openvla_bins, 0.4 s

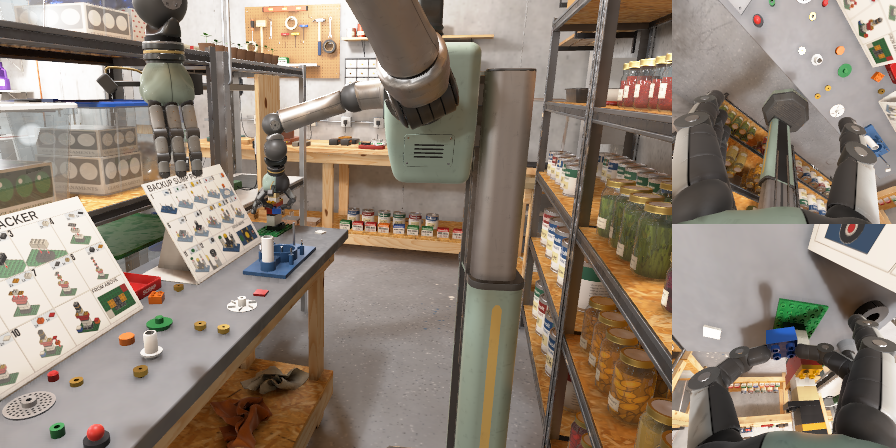R -209 -55 1774, -5 81 58, -100 -7 0, 25, tips 0 -23 129, 23 78 145, 0 19 130, -23 78 145. L -258 -100 792, -1 97 26, -45 -23 86, 126, tips 0 76 145, 23 -74 147, 0 -74 147, -23 -74 147. Base. Camera 502, 1 -97 -25

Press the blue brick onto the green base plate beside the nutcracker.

114 154 143 128 175 143 22 128 128 128 128 128 128 128 128 128 128 128 128 128 128 128 128 128 128 255 128 128 128 128 128 128 128 128 128 128 128 128 128 128 128
